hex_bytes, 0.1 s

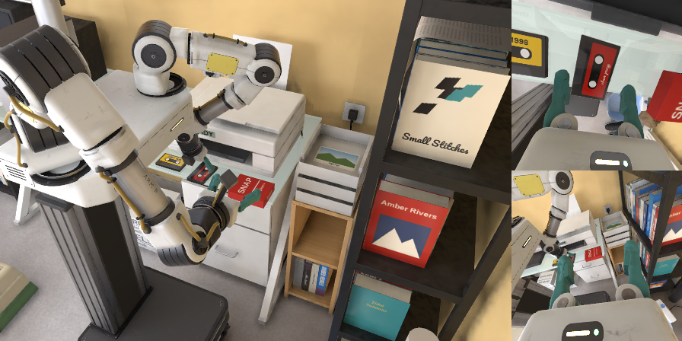R -37 550 603, 39 20 90, 91 8 -41, 72. L -180 880 1082, 16 94 29, 89 0 -46, 72. Camera 1694, 0 64 77, 100 -1 0

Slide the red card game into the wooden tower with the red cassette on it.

8008008008008008000007FC7F880B800800800000
